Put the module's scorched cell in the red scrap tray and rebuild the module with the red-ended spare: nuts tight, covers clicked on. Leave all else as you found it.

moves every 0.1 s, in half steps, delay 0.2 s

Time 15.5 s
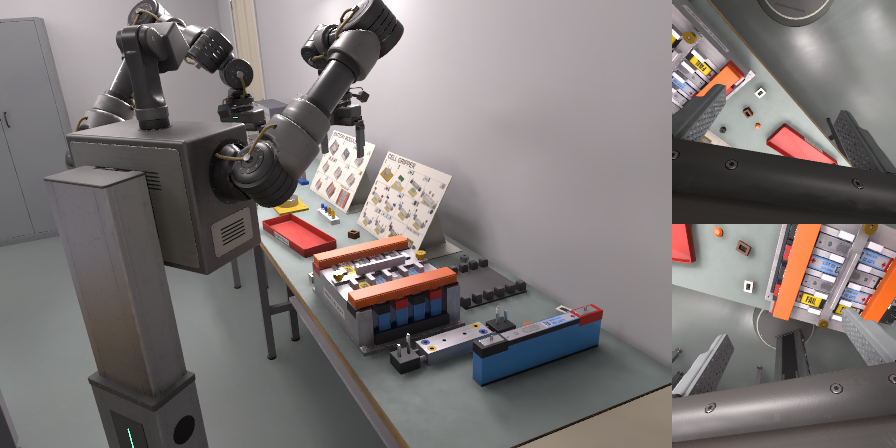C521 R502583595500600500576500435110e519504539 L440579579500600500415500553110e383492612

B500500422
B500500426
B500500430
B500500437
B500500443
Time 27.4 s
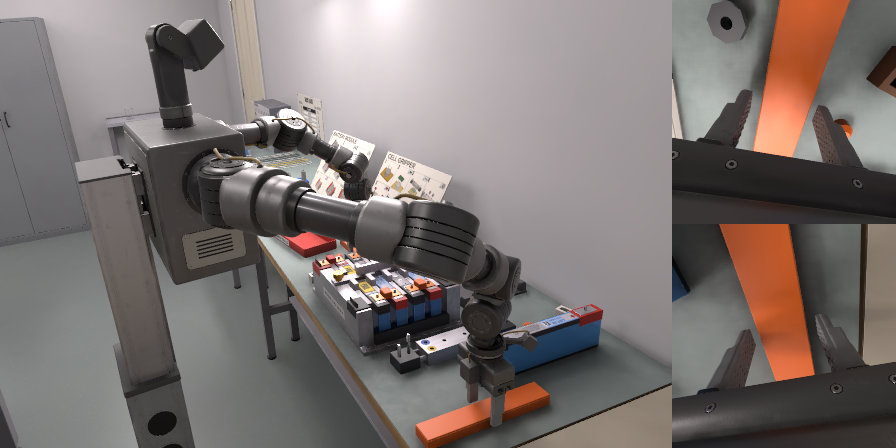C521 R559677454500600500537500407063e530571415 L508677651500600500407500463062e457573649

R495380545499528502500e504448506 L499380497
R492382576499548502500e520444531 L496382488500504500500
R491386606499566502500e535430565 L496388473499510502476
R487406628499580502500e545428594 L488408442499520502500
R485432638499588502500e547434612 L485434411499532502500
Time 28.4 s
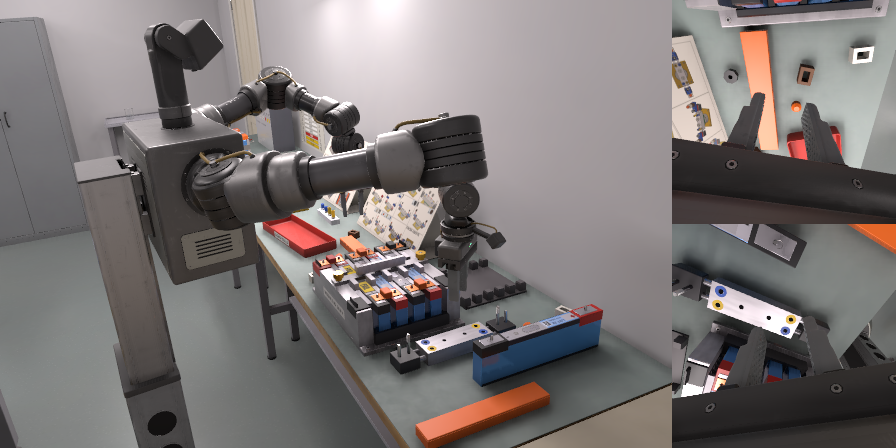C521 R555637499500600500442500418039e540547441 L503637624501600501400501495038e452541650

R484498642502590501500e507508631 L475502360497550501500
R483500639500590500500e496500638 L474500361497550501500
R485498640500592500500e487500634 L474500361500550500500
R487500639501590498500e479512631 L474500361500548500500
R485500638501590498500e468512633 L475500364499546502500
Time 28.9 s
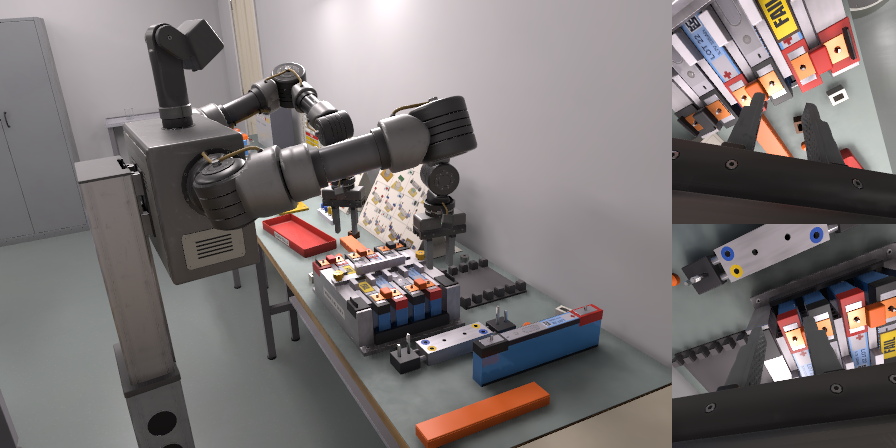C521 R551637534500600500402500483039e543546475 L497637589500600500407500537038e464539635

R485498638501588498500e456510635 L478500374499544502500
R486500630500584500500e449518628 L481506394498538499500
R487502611500572500500e448516608 L486526426498526499500
R492508589501556498500e451516588 L490548453498516499500
R498530555501534498500e468526556 L497564480
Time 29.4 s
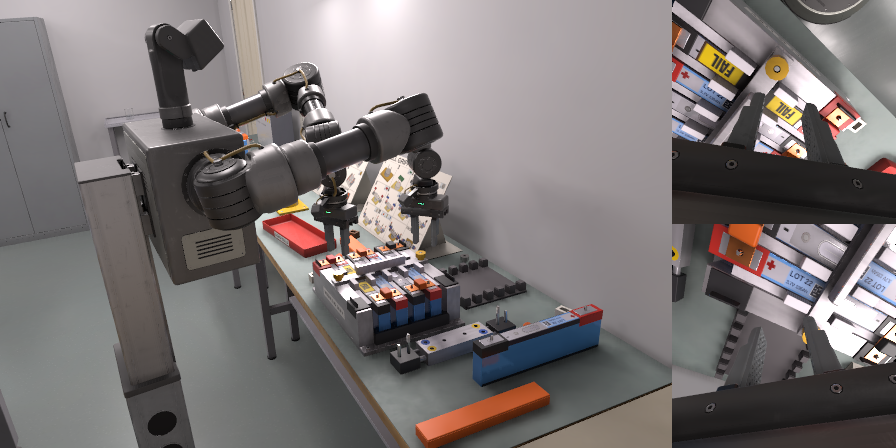C521 R548637564500600499413500549039e534548508 L492638561500600501425500566038e476538612

R500556528501518498500 L499566491
R502566507 L503546499500500500500
R502560501 L503522499
R501538498502500501500 L500506500
R498518499502500501474 L496502499500500500474
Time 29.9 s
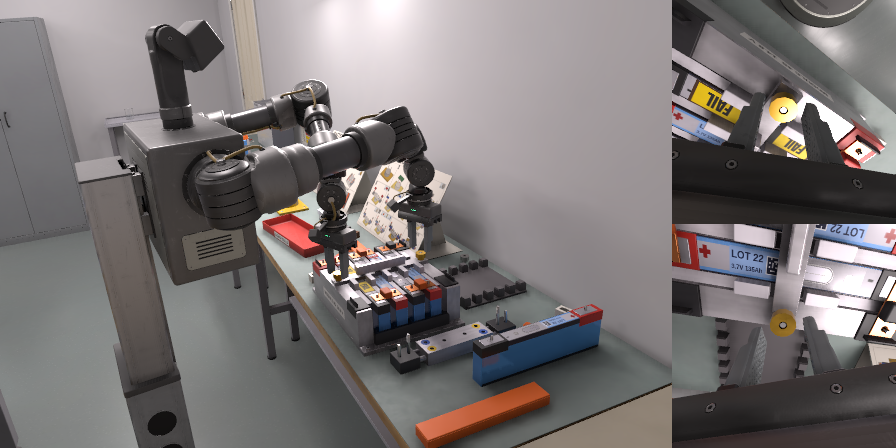C521 R547648577500600499430500572039e527557523 L491651555500600500430500571038e481549605

L497500501
hold
hold
hold
hold
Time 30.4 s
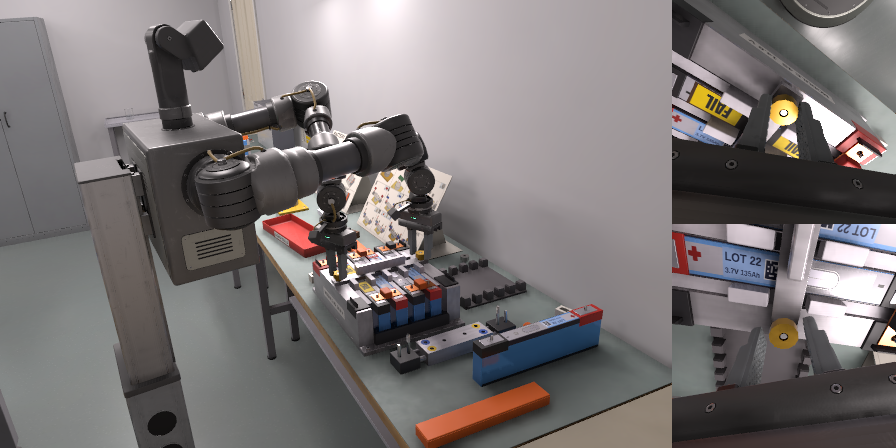C521 R547652577500600500430500572039e527561523 L491652555500600500430500571025e481550605

hold
hold
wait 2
R500500500500472500500 L500498500500472500500
R500500500500442500500 L500498500500442500500
R500500500500412500500 L500498500500412500500
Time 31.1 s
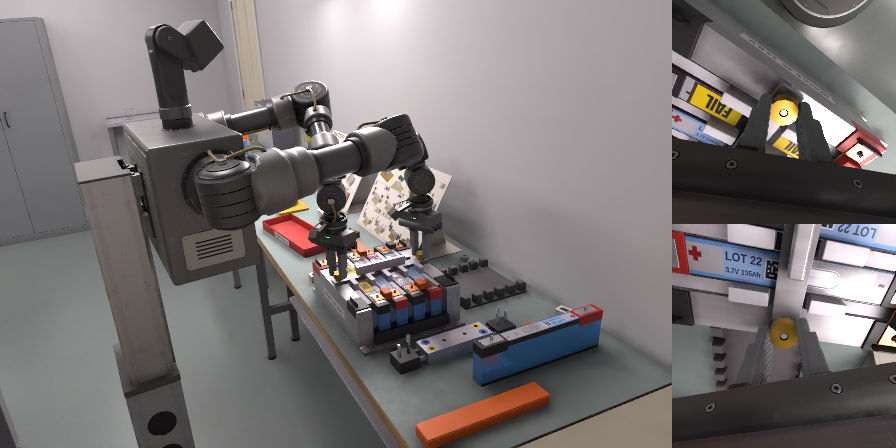C521 R547652577500600500430500571025e527561523 L491652555500600500429500571025e481550605

R500500500500398500500e493470506 L500498500500398500500
R500500500500388500500e493476506 L499498502500388500500
R500500500501386498500e497490503 L499498502500386500500
R500500500501386498500e501500498 L499498502500386500500
R500500500500386500500e500500500 L499498502500388500500
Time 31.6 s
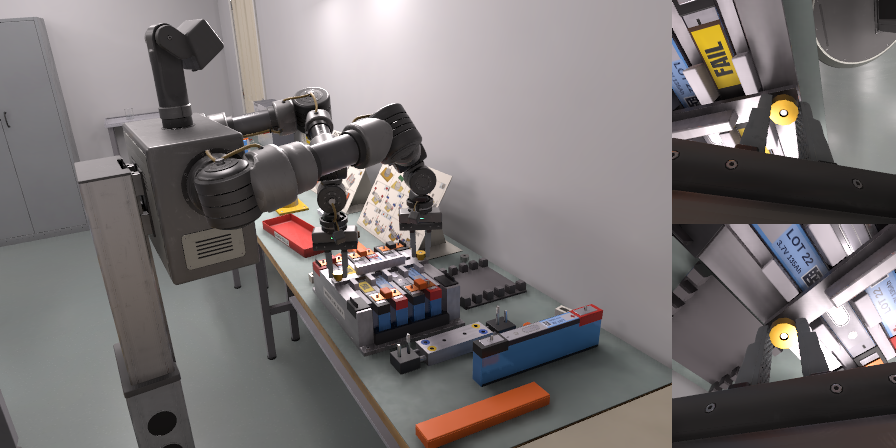C521 R547652577500600500400500508025e526556524 L491652555500600500400500508025e481554607

R500500500500386500500e500502500 L499498502500388500500
R500500500500388500500e503502499 L497498501500388500500e499502502
R500500500500388500500e503502499 L497498501500388500500e500492496
R500500500500386500500e503500497 L497498501500386500500
R500500500500386500500 L497498501500386500500e499504502
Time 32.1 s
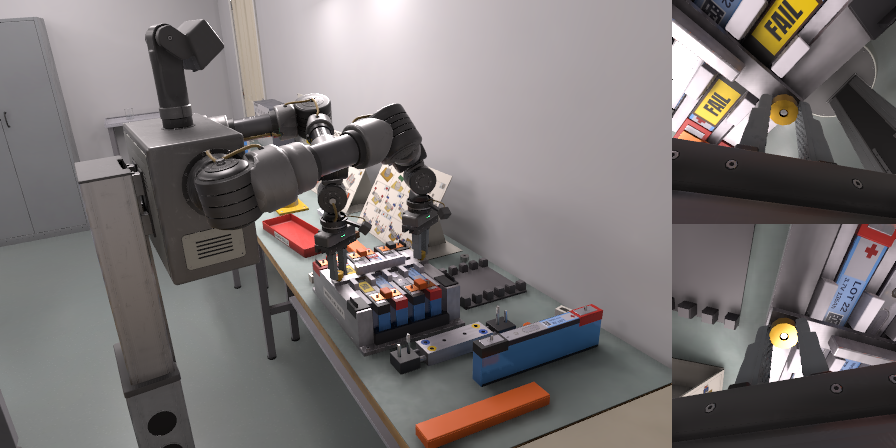C521 R547652577500600500446500416025e526556524 L491652555500600500446500416025e481558609

R500500500500386500500e501498498 L497498501500386500500e500492494
R498500499500386500500e503504497 L498498499500388500500
R498500499500386500500e503506497 L498498499500388500500
R498500499500386500500e501500496 L498498499500386500500e501500503
R498500499500388500500e501502498 L498498499500388500500e501490498
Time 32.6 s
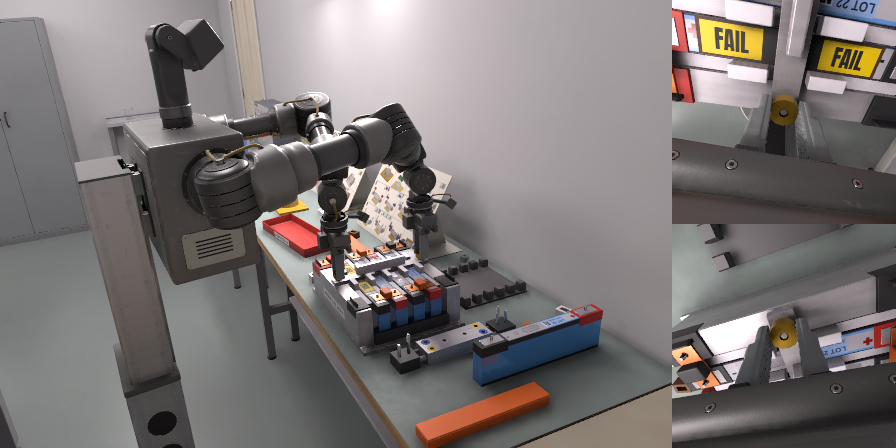C521 R547652577500600500540500408025e526556524 L491652555500600500539500408025e481557609

R498500499500388500500e500502500 L498498499500388500500
R498500499500386500500 L498498499500386500500
R498500499500386500500e500498500 L499498497500386500500e500494494
R500500500500384500500e500502500 L499498497500386500500
R501500498500388500500e501506498 L499498497500388500500e501498496
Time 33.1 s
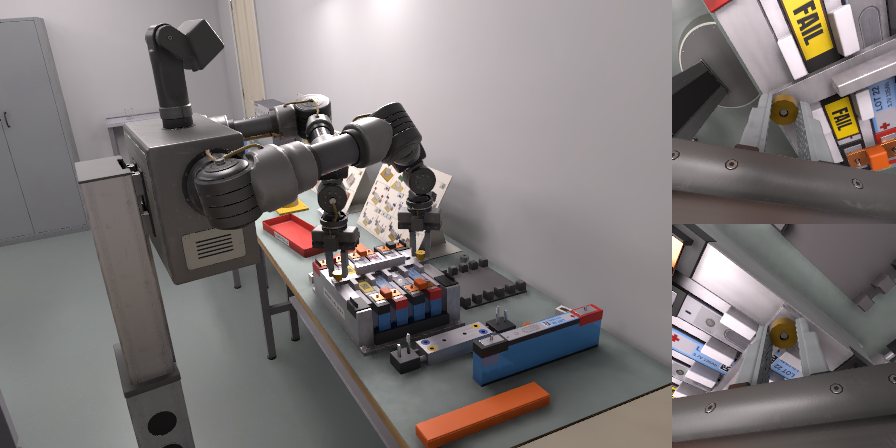C521 R547652577500600500598500481025e526555524 L491652555500600500598500481025e481558609

R501500498500386500500e500500500 L499498497500386500500e500506500
R501500498500388500500e500498500 L499498497500388500500e500490494
R501500498500388500500 L501498498500390500500
R501500498500408500500 L501498498500408500500
R501500498500432500511 L501498498500432500511
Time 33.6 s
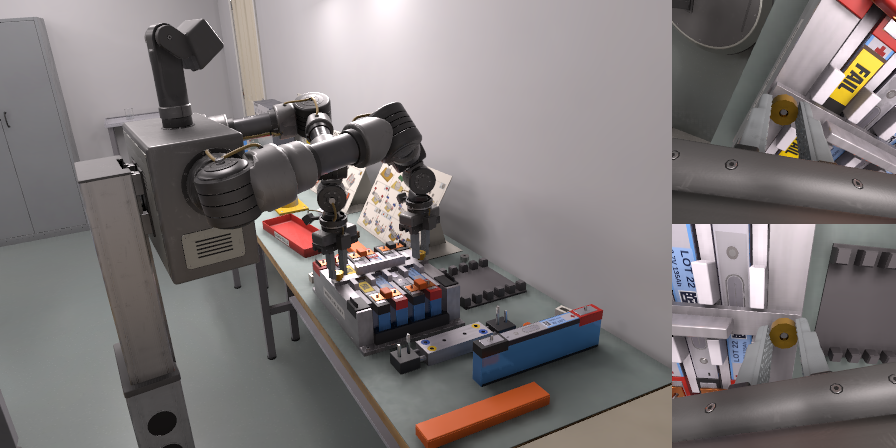C521 R547651577500600500571500571025e526555524 L491652555500600500572500570025e481557609

R501500498500462500500 L501500498500462500500
hold
R500500500
R500500500500506500500 L500498500500506500500e500490500
R499500502500530500500 L499498502500530500500
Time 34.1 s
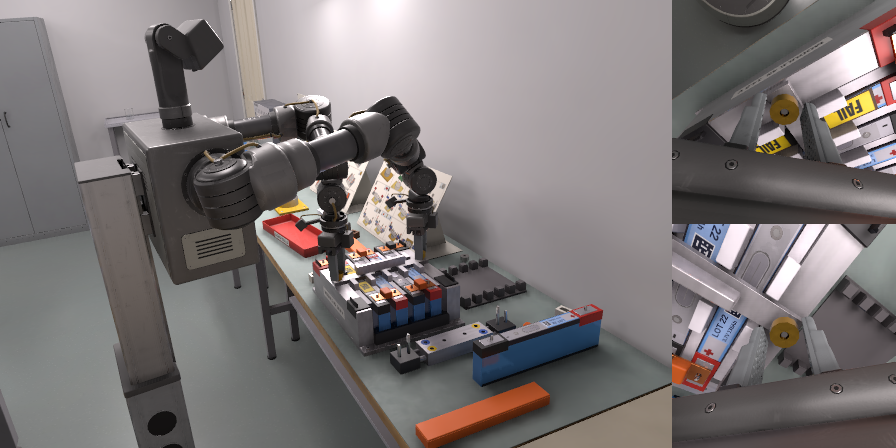C521 R547651577500600500536500593036e525552524 L491652555500600500537500593036e481559609

R499500502500560500500 L499500502500560500500
R500500500500592500500 L498502499500592500500
R501498498500610500500 L500500500500610500500e500476489
R499500497500620500500 L500498500500620500500
R498500499500622500500 L500498500500622500500
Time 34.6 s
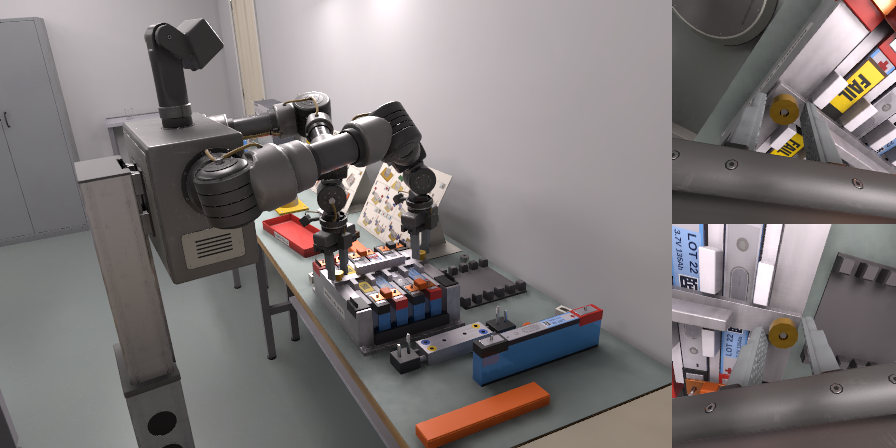C521 R547652577500600500574500567036e526555524 L491652555500600500575500566036e481557609

R498500499500622500500 L500498500500622500500
R499498502500622500500 L500500500500622500500
R500500500499620502500e499516502 L500500500500620500500e499476485
R500500500500618500500e499504502 L500500500500620500500
R500500500500622500500e502500501 L498500499500622500500
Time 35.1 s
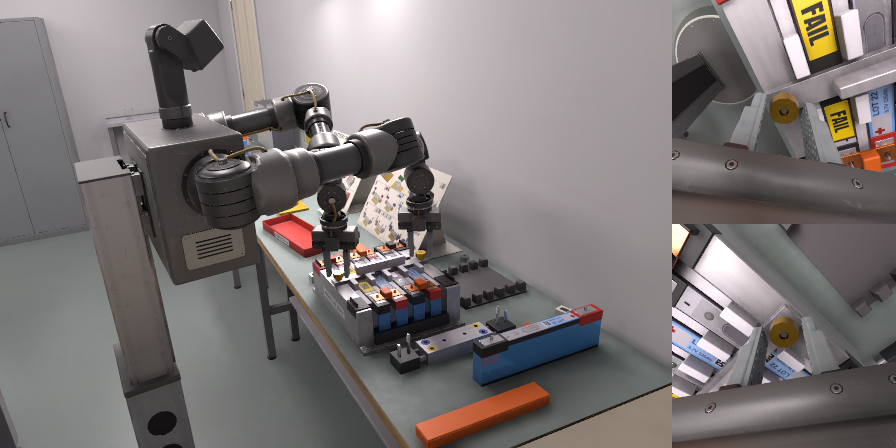C521 R547651577500600500595500470036e527562522 L491652555500600500595500469036e481551606

R498500499500622500500e503502499 L498500499500622500500
R500500500500622500500e502502501 L497500501500622500500
R500498500500622500500e502498501 L500498500500624500500
R499500502500620500500e501500503 L500500500500620500500
R498500499500622500500e502502501 L500500500500620500500
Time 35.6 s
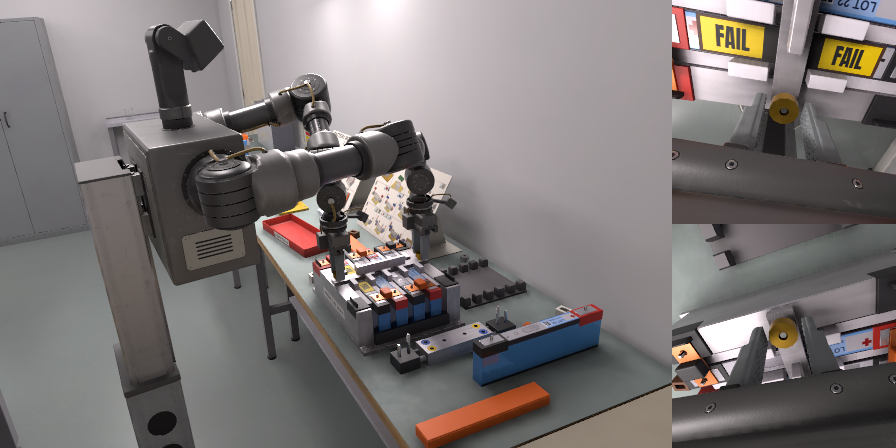C521 R547651577500600500522500402036e527563522 L491651555500600500520500402036e480545602

R498500499500622500500e499504502 L500500500500622500500e497500503
R500496500500622500500e502498501 L500496500498622499500
R500502500500620500500e499500504 L500502500500620500500e499510508
R501500503500622500500e497496503 L502500501500622500500e500504504
R500502500500622500500e501502503 L500502500500622500500
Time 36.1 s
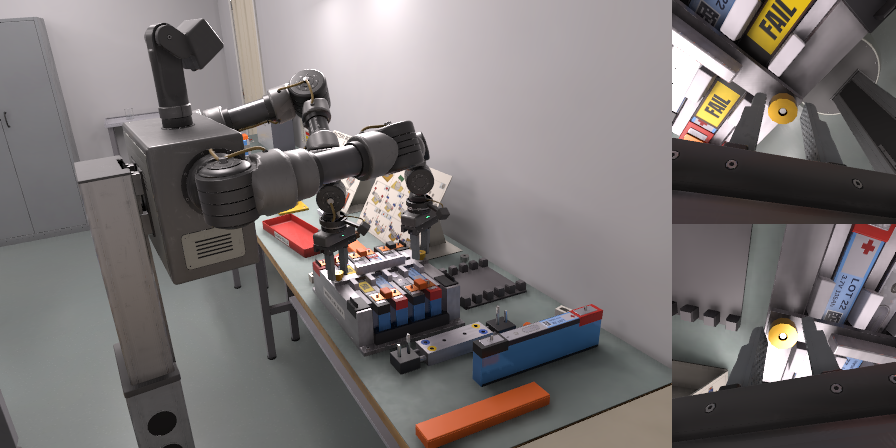C521 R547651577500600500427500432036e527563522 L491651555500600500426500433036e480542600

R500498500500622500500e500498500 L500498500500622500500e500496500
R499500497500622500500e500498500 L498500499500622500500e500502500
R498498499500622500500e502500501 L500498500500622500500
R500500500500622500500e500502500 L500500500500622500500e500504504
R500500500502618501500e500502500 L500500500500618500500
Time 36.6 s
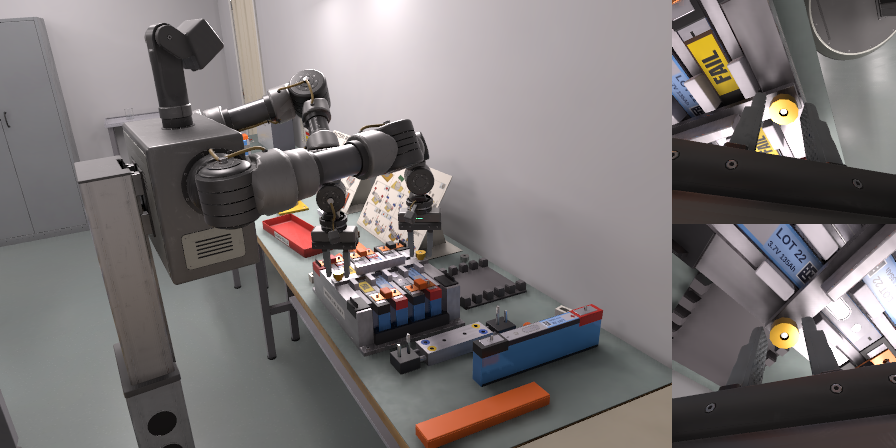C521 R547652577501600500404501529036e527563523 L491652555500600500405500531036e480542601

R500500500502596501500 L500500500500596500500e501500498
R500500500500572500500e502508501 L500500500502572501500
R499502497499542502500 L498502499502542501500
R501494503500516500500 L500496500
hold
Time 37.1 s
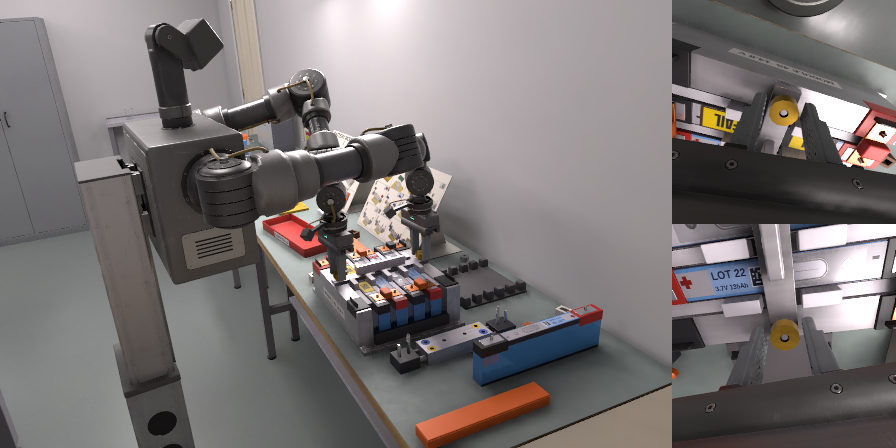C521 R547652577500600500457500590036e527565522 L491652555500600500458500591036e480542600

R497502501500498500476 L500500500500500500476
L500500500
R501500498500500500500
hold
hold
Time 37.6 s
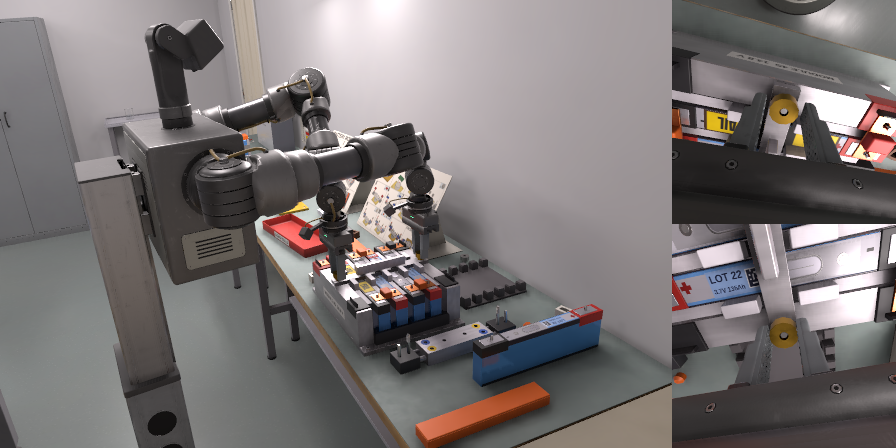C521 R547652577500600500459500591026e527564523 L491652555500600500461500592036e480541600

hold
hold
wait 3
R500500500500470500500 L500500500500470500500
R500500500500438500500 L500500500500436500500
R500500500500408500500 L500500500500406500500
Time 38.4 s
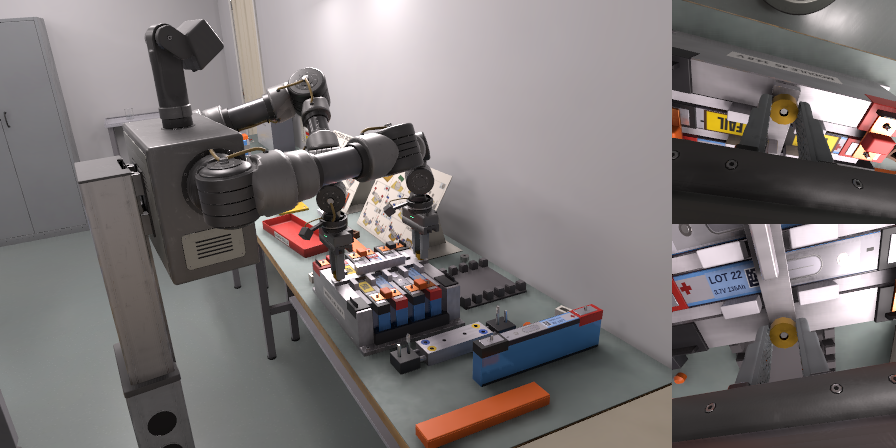C521 R547652577500600500460500592025e527564523 L491652555500600500461500592025e480541600

R500500500500392500500 L500500500500390500500
R500500500500384500500e499470502 L500500500500382500500
R500500500500380500500 L500500500500380500500
R500500500500380500500 L500500500500380500500
R500500500500380500500 L500500500500380500500
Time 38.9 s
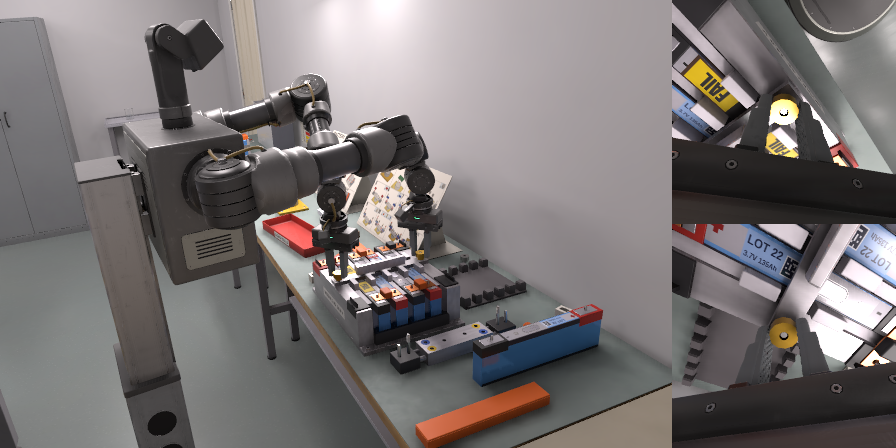C521 R547651577500600500408500539025e527560523 L491652555500600500408500539025e481546603

R500500500500382500500e497490501 L500500500501380498500e501516513
R500500500500382500500e500496500 L500500500501380498500
R500500500500380500500e503502497 L498500499501380498500
R500500500500380500500e500498500 L498500499501378498500
R500500500500380500500e503502497 L498500499501378498500
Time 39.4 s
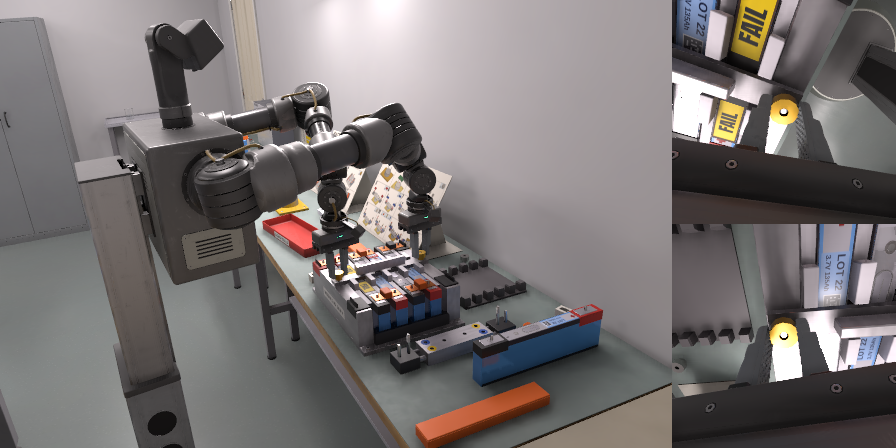C521 R547651577500600500419500441025e526556524 L491651555500600500419500441025e481551606

R500500500500380500500e500498500 L498500499500378500500
R500500500500382500500e503502497 L498500499500380500500
R500500500500382500500e503502497 L498500499500382500500
R500500500500380500500e501502498 L498500499500380500500e501498496
R500500500500380500500e500496500 L498500499500378500500
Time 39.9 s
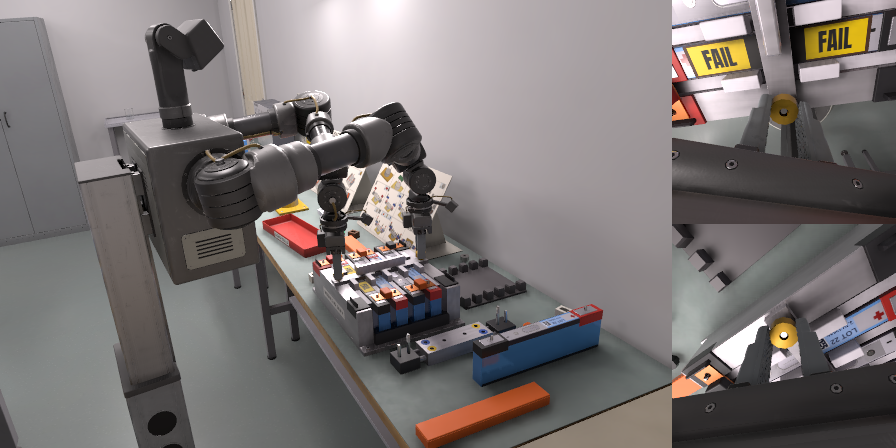C521 R547651577500600500509500400025e526555524 L491651555500600500511500401025e481556609

R500500500500380500500e500498500 L498500499500380500500e500502500
R500500500500380500500e500498500 L498500499500380500500e500498500
R500500500500382500500e501500498 L498500499500380500500e501492492
R500500500500380500500e500500500 L498500499500378500500
R500500500500382500500e500502500 L498500499500380500500e500506500
